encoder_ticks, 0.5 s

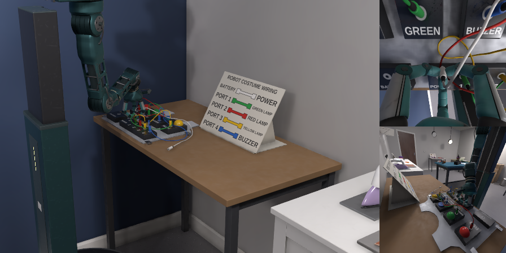R joints -34 4 106 17 -73 152, 385 238 43, 3 -1 -100, -47 -88 -1, 7, tips 0 -14 137, 12 7 138, -6 3 132. Torso joints 769. Base. Camera -655 -1921 825, 50 80 -33, 85 -53 0
1662,2094,3256,2244,1214,3779,7,0,-14,137,12,7,138,-6,3,132,769,0,0,2048

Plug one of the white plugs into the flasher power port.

1674,2114,3294,2330,1100,3682,0,0,-8,133,3,2,131,-5,3,133,769,0,0,2048
